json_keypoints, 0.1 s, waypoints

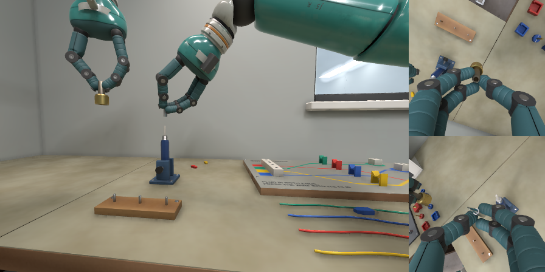R 512 131 171, 14 66 -73, 74 -56 -36, 0, tips 0 -7 145, 12 10 147, -12 5 145. L 459 239 205, -1 1 -100, -40 92 1, 0, tips 0 10 145, 12 -11 146, -12 -3 145. Base. Camera 188 11 122, 99 12 -6, 12 -99 0
{"right": {"points": [494.8, 51.4, 258.9, 504.6, 136.6, 174.4, 519.5, 125.4, 167.1], "thumb": [0.0, -7.3, 145.3], "index": [11.5, 10.2, 147.0], "middle": [-11.5, 5.2, 144.8]}, "left": {"points": [459.9, 238.7, 324.6, 454.9, 248.5, 204.6, 462.8, 230.2, 204.5], "thumb": [0.0, 9.7, 145.1], "index": [11.5, -11.1, 146.2], "middle": [-11.5, -3.3, 145.0]}, "base": [0.0, 0.0, 0.000]}

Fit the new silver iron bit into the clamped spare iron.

{"right": {"points": [523.4, 62.8, 260.7, 533.6, 148.2, 176.4, 548.5, 136.8, 169.1], "thumb": [0.0, -2.6, 143.4], "index": [11.5, 3.4, 144.2], "middle": [-11.5, 4.6, 144.3]}, "left": {"points": [459.4, 238.9, 324.7, 455.0, 248.7, 204.8, 463.0, 230.3, 204.7], "thumb": [0.0, 5.9, 143.4], "index": [11.5, -4.4, 143.4], "middle": [-11.5, -3.2, 145.0]}, "base": [0.0, -0.2, 0.000]}
